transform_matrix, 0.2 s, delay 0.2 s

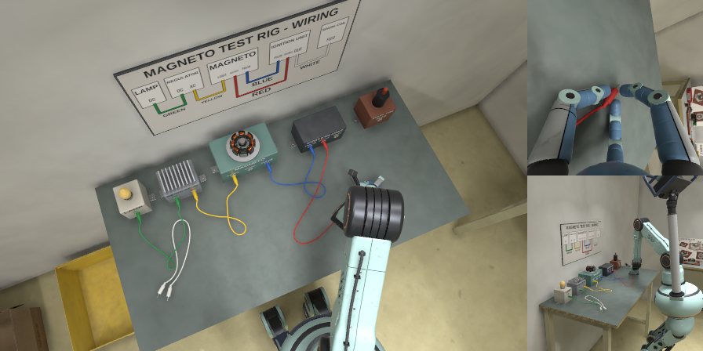R 369 -379 838, 34 -73 -59, -66 -63 41, 16, tips 0 -16 145, 14 8 145, -14 8 146. Base. Camera 179 115 2003, 29 -13 -95, -38 -93 1
matrix: 0.672 -0.660 0.335 0.369 -0.252 -0.630 -0.735 -0.379 0.696 0.409 -0.590 0.838; gripper: 0.016; thumb: 0.000 -0.016 0.145; index: 0.014 0.008 0.145; middle: -0.014 0.008 0.146
base: 0.000 0.000 0.000

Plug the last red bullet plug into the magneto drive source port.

matrix: 0.673 -0.660 0.335 0.369 -0.254 -0.631 -0.734 -0.379 0.695 0.409 -0.592 0.834; gripper: 0.013; thumb: 0.000 -0.016 0.146; index: 0.009 0.005 0.146; middle: -0.012 0.006 0.145
